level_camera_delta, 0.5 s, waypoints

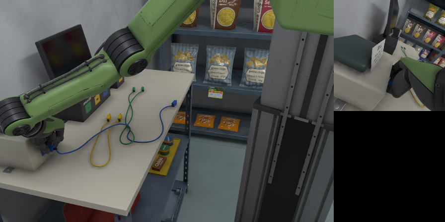R -342 491 662, -15 98 14, 31 -9 95, 13, tips 12 36 123, 25 63 125, 7 64 126, -11 43 55. Base. Camera 539, 0 49 87, 100 0 0

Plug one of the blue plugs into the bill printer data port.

R506494499502499500519t502488501i500509500m500506500r500499505 B500500500
